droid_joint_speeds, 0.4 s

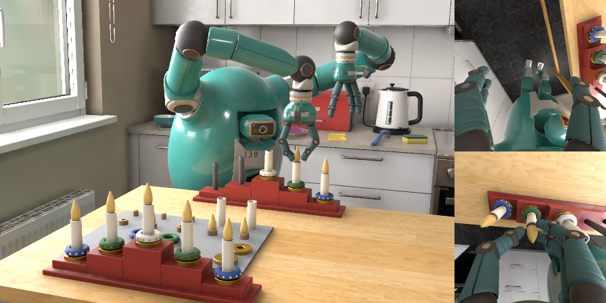R joints 129 56 -103 107 -61 73 24, 417 -101 154, -1 0 -100, -73 -68 1, 16, tips 0 -17 146, 12 17 147, -12 15 146. L joints 111 69 -62 117 -61 101 0, 350 155 251, 1 0 -100, 19 -98 0, 126, tips 0 75 145, 12 -74 147, -12 -74 147. Torso joints 473. Base. Camera 1485 -1167 467, -78 60 -20, 61 79 1

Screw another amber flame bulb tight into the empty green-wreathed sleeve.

[-0.23, 0.03, 0.30, 0.01, -0.13, 0.17, -2.02, 0.87, 0.000, 0.000, 0.000, 0.000, 0.000, 0.000, 0.000, 0.007, 0.000, -0.01, 0.00, 0.00, 0.00, 0.00, -0.01, 0.00, 0.00, 0.000, 0.000, 0.000, 0.000, 0.000, 0.000, 0.000, 0.000, 0.000, 0.002, 0.000, 0.000, 0.000]
